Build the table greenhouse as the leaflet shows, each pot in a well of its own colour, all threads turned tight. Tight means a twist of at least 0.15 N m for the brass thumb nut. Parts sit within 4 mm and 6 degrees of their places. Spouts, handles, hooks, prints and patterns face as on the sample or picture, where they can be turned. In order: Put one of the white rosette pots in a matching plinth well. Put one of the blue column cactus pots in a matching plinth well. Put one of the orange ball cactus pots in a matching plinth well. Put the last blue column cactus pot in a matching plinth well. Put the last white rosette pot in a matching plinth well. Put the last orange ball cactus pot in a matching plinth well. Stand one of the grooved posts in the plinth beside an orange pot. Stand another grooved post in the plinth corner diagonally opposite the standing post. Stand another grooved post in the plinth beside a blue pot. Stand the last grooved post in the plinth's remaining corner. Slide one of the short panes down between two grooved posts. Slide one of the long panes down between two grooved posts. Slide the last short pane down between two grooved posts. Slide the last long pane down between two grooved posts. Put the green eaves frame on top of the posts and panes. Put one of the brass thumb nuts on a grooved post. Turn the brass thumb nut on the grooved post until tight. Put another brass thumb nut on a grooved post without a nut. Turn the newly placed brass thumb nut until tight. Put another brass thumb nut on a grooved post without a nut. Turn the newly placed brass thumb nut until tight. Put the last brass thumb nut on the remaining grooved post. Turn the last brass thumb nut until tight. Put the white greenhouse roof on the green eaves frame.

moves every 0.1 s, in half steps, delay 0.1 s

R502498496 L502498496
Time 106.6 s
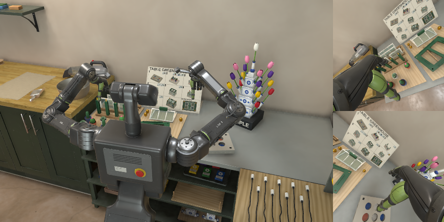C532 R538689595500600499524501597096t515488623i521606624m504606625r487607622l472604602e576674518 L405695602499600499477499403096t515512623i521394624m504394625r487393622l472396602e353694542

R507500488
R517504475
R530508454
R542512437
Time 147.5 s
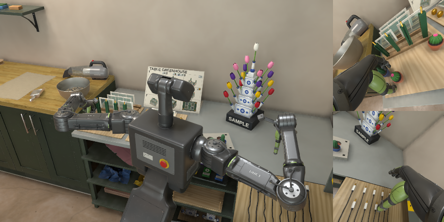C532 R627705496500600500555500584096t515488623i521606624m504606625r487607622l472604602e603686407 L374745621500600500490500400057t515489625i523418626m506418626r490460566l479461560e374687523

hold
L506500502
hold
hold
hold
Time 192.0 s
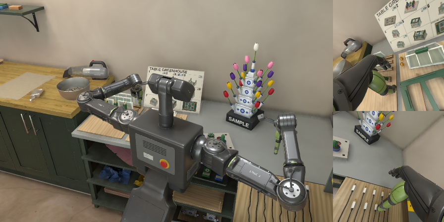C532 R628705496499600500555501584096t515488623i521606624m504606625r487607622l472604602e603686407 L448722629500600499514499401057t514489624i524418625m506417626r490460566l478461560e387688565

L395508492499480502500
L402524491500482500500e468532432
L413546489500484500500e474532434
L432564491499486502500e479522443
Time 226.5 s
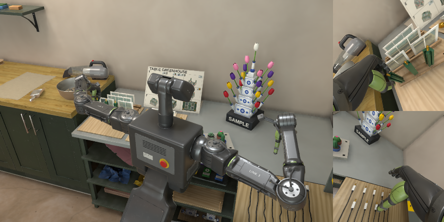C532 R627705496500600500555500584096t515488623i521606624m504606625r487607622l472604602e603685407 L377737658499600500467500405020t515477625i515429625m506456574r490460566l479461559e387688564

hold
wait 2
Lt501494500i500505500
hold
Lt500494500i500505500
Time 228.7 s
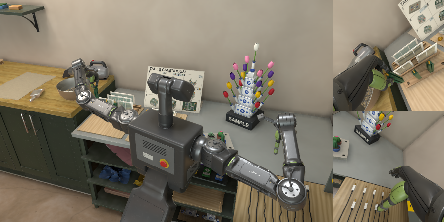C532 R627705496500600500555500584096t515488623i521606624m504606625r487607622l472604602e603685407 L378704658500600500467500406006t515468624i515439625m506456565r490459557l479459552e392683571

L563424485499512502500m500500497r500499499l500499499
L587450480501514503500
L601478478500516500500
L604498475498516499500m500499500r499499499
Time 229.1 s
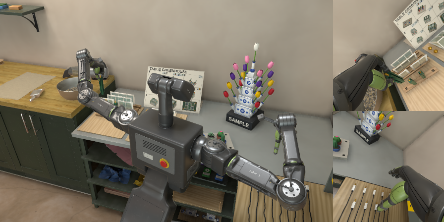C532 R628705496500600500555501584096t515488623i521606624m504606625r487607622l472604602e603685407 L395693654499600501458500409006t515467624i515439625m507456563r490458557l478459551e391683570

L607510474499516497500
L608516476501518498500
L608518476501518498500
L607516474498516499500
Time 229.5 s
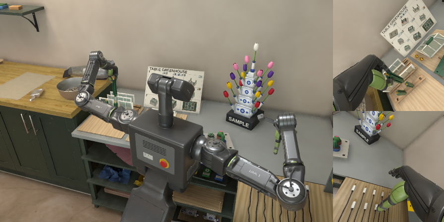C532 R627705496500600500555501584096t515488623i521606624m504606625r487607622l472604602e603685407 L417696649499600501447500415006t515467624i515439625m507455563r490458556l478458551e388685566

L605516473498516499500
L604516475499518497500
L603516472499518497500
L603516472500516500500
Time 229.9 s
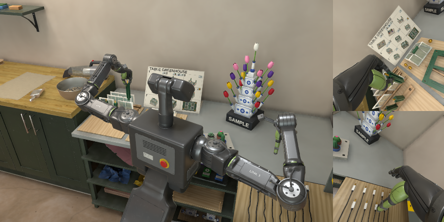C532 R628705496500600500555501584096t515488623i521606624m504606625r487607622l472604602e603685407 L440700643500600500437500423006t515467624i515439625m507455563r490458556l478458551e389685568

L603514472500516500500
L604514470500518500500
L604514470500518500500
L604516470500516500500
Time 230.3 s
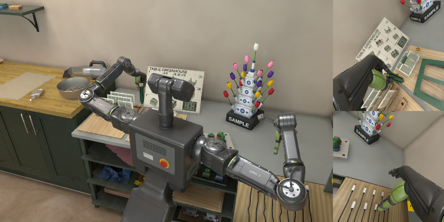C532 R628705496500600500555501584096t515488623i521606624m504606625r487607622l472604602e603685407 L462704636499600500427499431006t515467624i515439625m507455563r490458556l478458551e394684573

L604516470501516498500
L602516470499516497500
L603514468498516499500
L600514469500516500500e546472535
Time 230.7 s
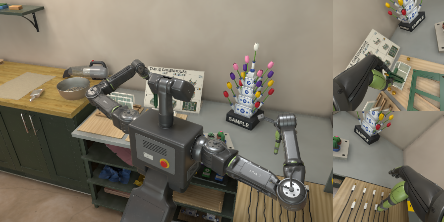C532 R628705496500600500555501584096t515488623i521606624m504606625r487607622l472604602e603685407 L482707630500600500421500439006t515467624i515439625m507455563r490458556l478458551e400684580

L600514469500518500500e545466532
L599512466501518498500e556478537
L600516464500516500500e562486537
L601516467501516498500
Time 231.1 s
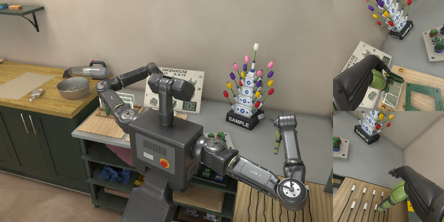C532 R628705496500600500555501584096t515488623i521606624m504606625r487607622l472604602e603685407 L507711622499600500413499451006t515467624i515439625m507455563r490458556l478458551e415678590

L602516465501516498500
L598514464500516500500
L597514465500516500500
L597514465501516498500
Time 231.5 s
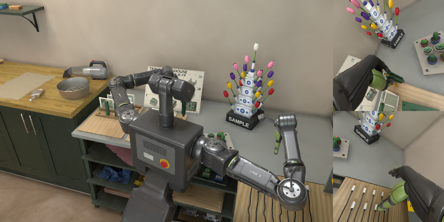C532 R628705496499600500555501584096t515488623i521606624m504606625r487607622l472604602e603686407 L529715615499600500407499462006t515467624i515439625m507455563r490458556l478458551e432677597

L598516464501516498500e588494518
L596514463501516498500e590492512
L597512461500518500500
L597514461500518500500
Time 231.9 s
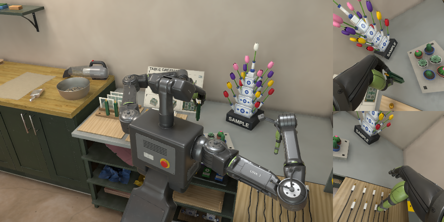C532 R628705496499600500555501584096t515488623i521606624m504606625r487607622l472604602e603685407 L548718608499600500404499473006t515467624i515439625m507455563r490458556l478458551e447676600

L595516460501516498500
L595516460501516498500
L595516460501516498500e597506482
L593518461501516498500e593506476
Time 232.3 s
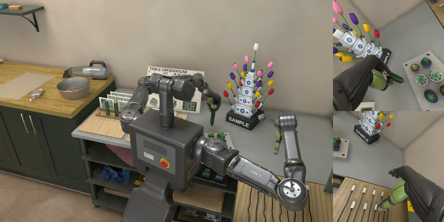C532 R628705496499600500555501584096t515488623i521606624m504606625r487607622l472604602e603685407 L573723598499600500401499487006t515467624i515439625m507455563r490458556l478458551e473679598

L582522465501514498500
L565526471499512497500
L544528479501508498500
L522522490
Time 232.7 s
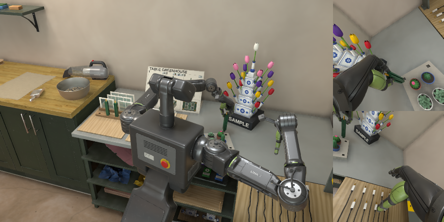C532 R628705496499600500555501584096t515488623i521606624m504606625r487607622l472604602e603685407 L587728592499600500400499496006t515467624i515439625m507455563r490458556l478458551e486682594

L506510496
hold
hold
hold
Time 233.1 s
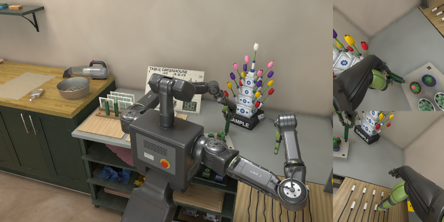C532 R628705496499600500555501584096t515488623i521606624m504606625r487607622l472604602e603685407 L589730591500600501400500496006t515467624i515439625m507455563r490458556l478458551e489683593

hold
hold
L494496499
L492496499
Lt502487496i502514495r500499500
